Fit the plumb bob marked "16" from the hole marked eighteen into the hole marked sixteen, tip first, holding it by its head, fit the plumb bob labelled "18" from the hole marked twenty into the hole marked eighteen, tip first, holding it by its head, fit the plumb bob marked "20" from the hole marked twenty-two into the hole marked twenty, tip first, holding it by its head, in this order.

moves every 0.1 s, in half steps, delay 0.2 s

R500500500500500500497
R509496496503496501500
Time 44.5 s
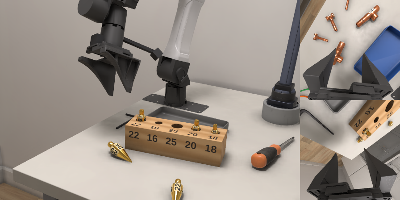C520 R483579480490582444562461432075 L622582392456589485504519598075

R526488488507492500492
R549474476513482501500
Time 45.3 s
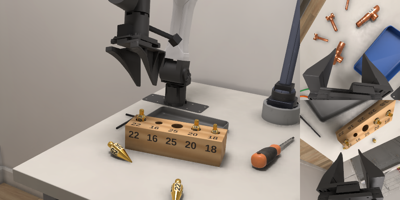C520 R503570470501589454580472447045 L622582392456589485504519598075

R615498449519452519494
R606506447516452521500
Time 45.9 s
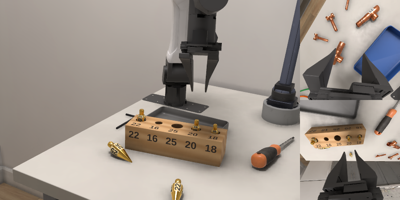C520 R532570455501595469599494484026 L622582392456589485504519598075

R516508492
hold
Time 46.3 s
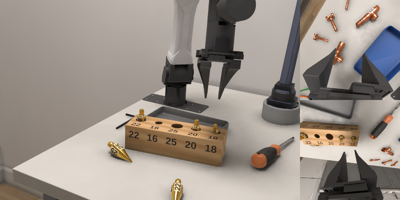C520 R538572453500596471600498493026 L622582392456589485504519598075

R507536496502500496500
R513556491504500495500
R516566492504500495500
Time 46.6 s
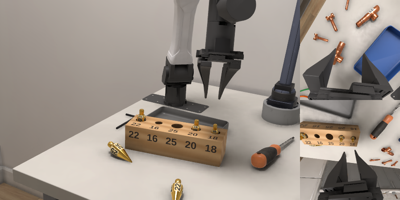C520 R538572453500596471600498493026 L622582392456589485504519598075

R515568490
R512566492502500496496
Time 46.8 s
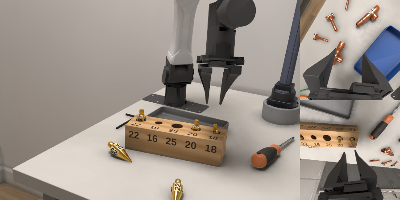C520 R539576452502596471600496493026 L622582392456589485504519598075

R507556493
R499544496503500498495
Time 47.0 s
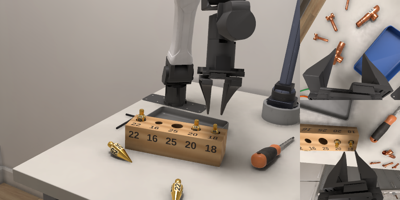C520 R540582451503596471600495493026 L622582392456589485504519598075

R499528498
R500520500
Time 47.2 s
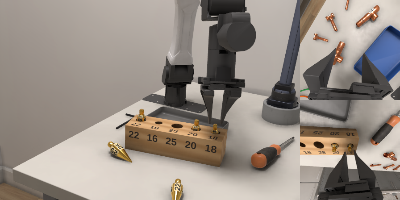C520 R541586450503596471600494493022 L622582392456589485504519598075

R498514501
hold
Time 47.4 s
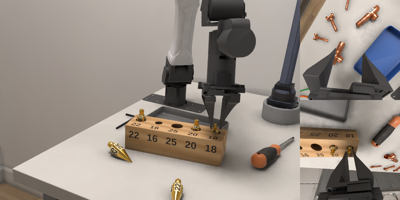C520 R541588449504596471600494493017 L622582392456589485504519598075

R499512503503500501483
hold
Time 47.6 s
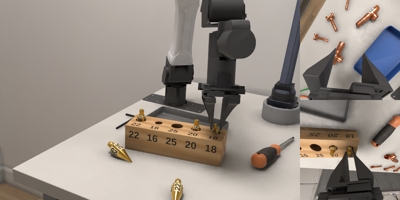C520 R541589449504596471600494493017 L622582392456589485504519598075

R498516504
hold
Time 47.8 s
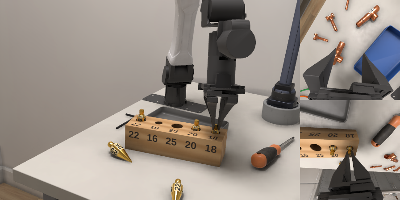C520 R541588449504595470600494493007 L622582392456589485504519598075

hold
hold
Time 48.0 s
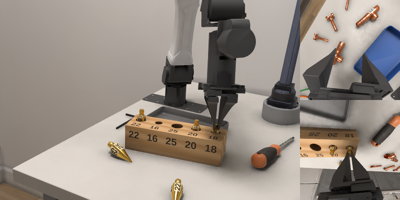C520 R541588449504595470600494493007 L622582392456589485504519598075

R502488499500500500500
R502462496498500501500
R502434496497500499500
R498414497
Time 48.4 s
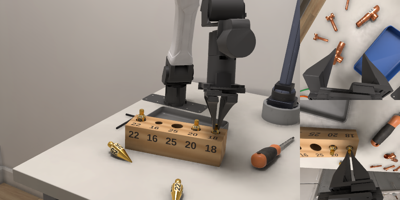C520 R541587449504596471600494493007 L622582392456589485504519598075

R485404503494502499500
R468404514496504498500
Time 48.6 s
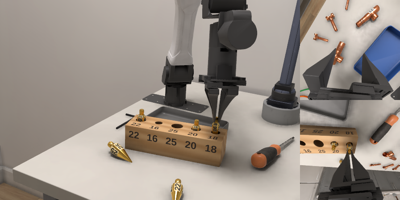C520 R541582449504596471600494493007 L622582392456589485504519598075

R435428528497508499500
R407458537498512501500
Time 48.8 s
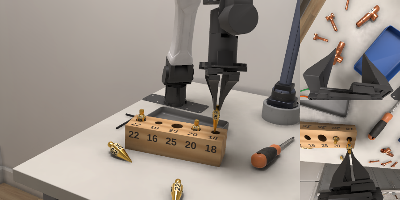C520 R539575450503596471600494492007 L622582392456589485504519598075

R394480538496516501500
R392494539496516501500
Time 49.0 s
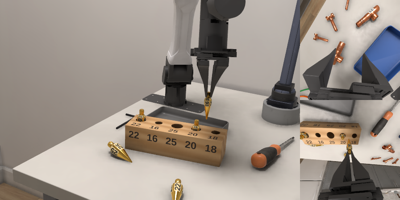C520 R533570452502596472599494489007 L622582392456589485504519598075

R405508538497514499500
R425518532497510499500
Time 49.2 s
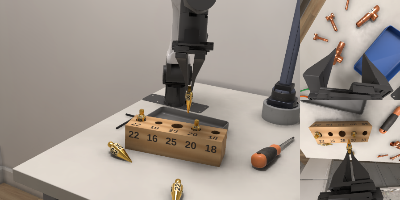C520 R522568455500595470598495484007 L622582392456589485504519598075

R454528521497506499500
R477530508
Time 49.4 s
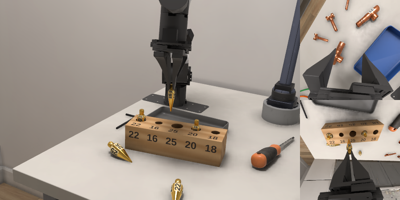C520 R513570459499596470598495479007 L622582392456589485504519598075

R493520500
hold
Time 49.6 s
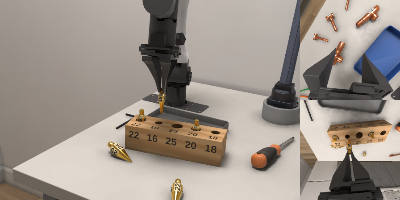C520 R509573460498596471597495477007 L622582392456589485504519598075

hold
hold
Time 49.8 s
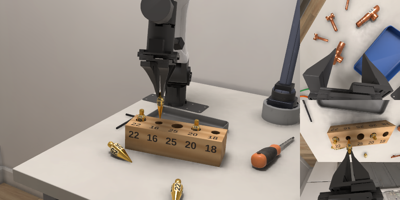C520 R509575460498596471597495477007 L622582392456589485504519598075

R499518498501500502500
R496538498504500502500
R493552500
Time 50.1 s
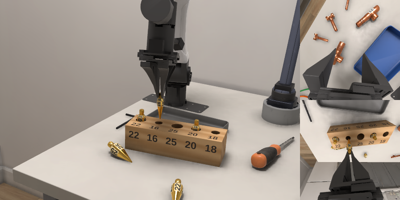C520 R509575460498596471597495477007 L622582392456589485504519598075

R496556501
R498554501
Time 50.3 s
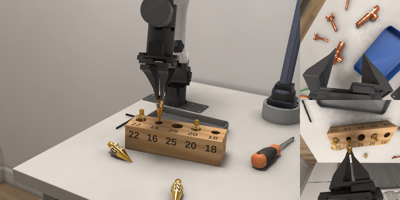C520 R509577460497596471597496477007 L622582392456589485504519598075

R497548499
R497540499503500501500
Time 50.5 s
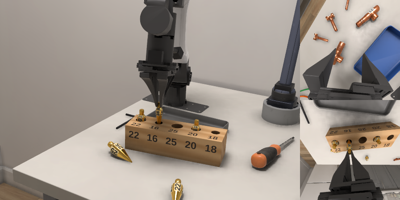C520 R508582460497596471597496477007 L622582392456589485504519598075

R498534501
R497524502
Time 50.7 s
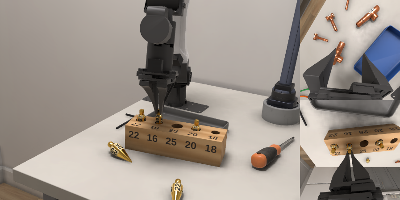C520 R508586460497596472597496477007 L622582392456589485504519598075

hold
hold
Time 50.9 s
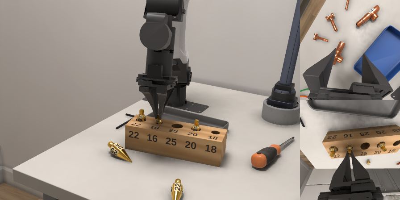C520 R508589460497596472597496477007 L622582392456589485504519598075

R500500500500500500500
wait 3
R500502500500500500519
hold
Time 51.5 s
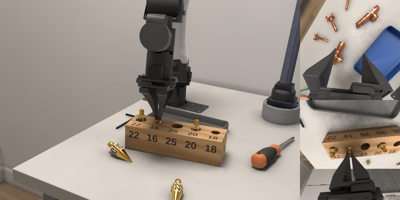C520 R508589460497596472597496477007 L622582392456589485504519598075

hold
hold
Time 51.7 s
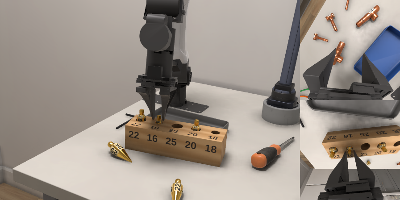C520 R509589460497596472597496477026 L622582392456589485504519598075

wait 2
R499480503
R503458505
R510434505
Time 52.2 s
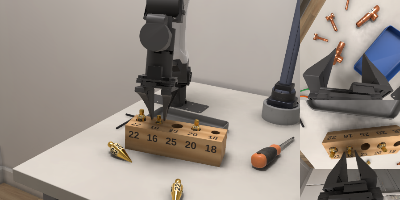C520 R508589460497596472597496477026 L622582392456589485504519598075

R520426501494498502500
R548444490494494502500
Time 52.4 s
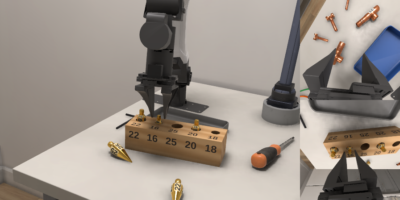C520 R509587461498596474597496477026 L622582392456589485504519598075

R575470480496488501500
R586490470496486501500
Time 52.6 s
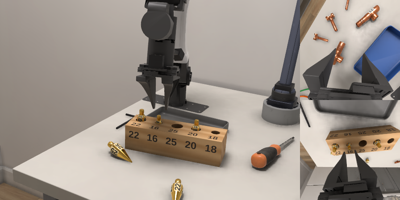C520 R510581462498596474597496477026 L622582392456589485504519598075

R580500465496486501500
R563504468496490501500
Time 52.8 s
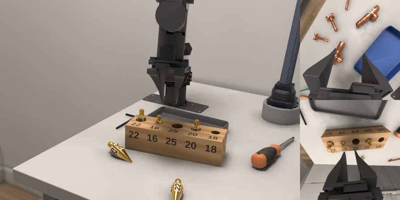C520 R517578460499596472598496481026 L622582392456589485504519598075

R544504476497494502500
R525500484498496501500
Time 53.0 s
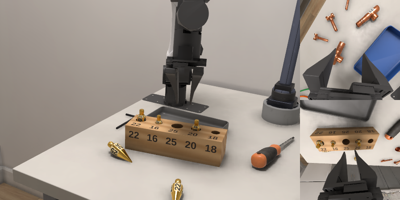C520 R525578457500596471599495486026 L622582392456589485504519598075

hold
hold
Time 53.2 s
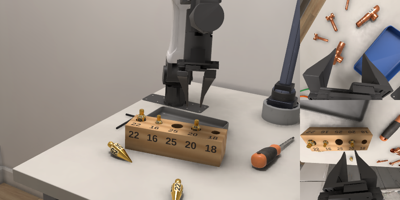C520 R529578456501595470599495488026 L622582392456589485504519598075

hold
R501516494500500500500
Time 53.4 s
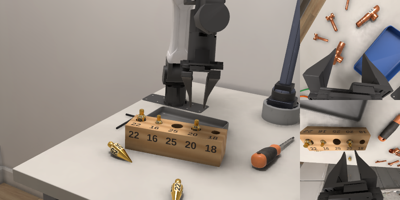C520 R530578455501595470599495489026 L622582392456589485504519598075

R501534497503500498500
R499548496
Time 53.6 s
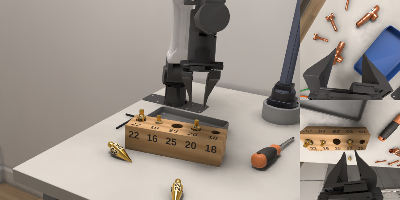C520 R530578455501595470599495489026 L622582392456589485504519598075

R501552497506498498496
R499546496
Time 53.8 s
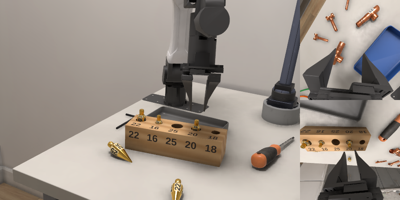C520 R530581454502595470599495489026 L622582392456589485504519598075

R498538497503500501495
R498526497502500499500
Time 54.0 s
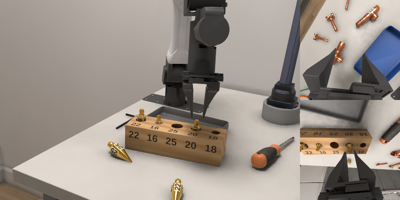C520 R530585454502596471599495489022 L622582392456589485504519598075

R497518499
hold
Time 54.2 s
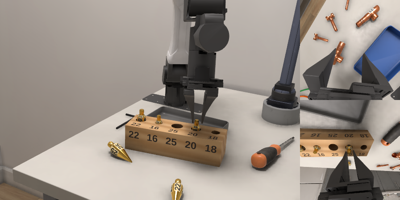C520 R530587453502596471599495489017 L622582392456589485504519598075

hold
R498512501503498501483
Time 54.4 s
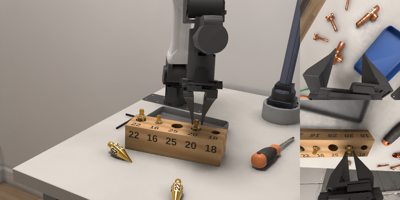C520 R530588453502596471599494489017 L622582392456589485504519598075

hold
hold
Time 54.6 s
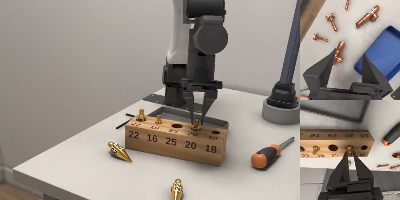C520 R530588453502596471599495489009 L622582392456589485504519598075

hold
hold
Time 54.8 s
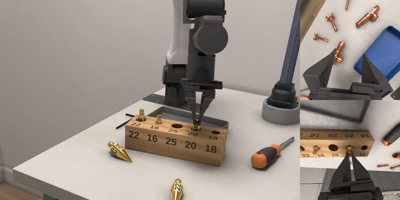C520 R530588453502596471599495490008 L622582392456589485504519598075

hold
R500488500500500500500
R501464497497498499500
R499442496
R503426493496498501500
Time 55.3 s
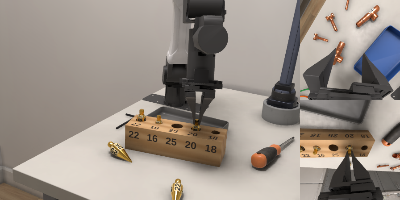C520 R530587454502596471599495490008 L622582392456589485504519598075

R512418492496500501500
R523420492498500501500
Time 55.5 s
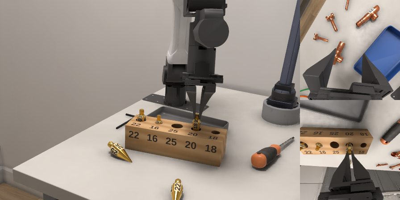C520 R530583453502596472599495490008 L622582392456589485504519598075

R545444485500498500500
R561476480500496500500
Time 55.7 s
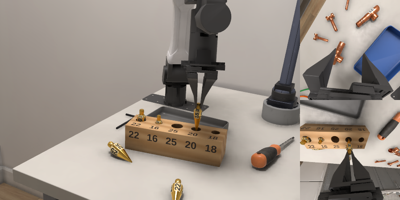C520 R531576453502596471599495490008 L622582392456589485504519598075

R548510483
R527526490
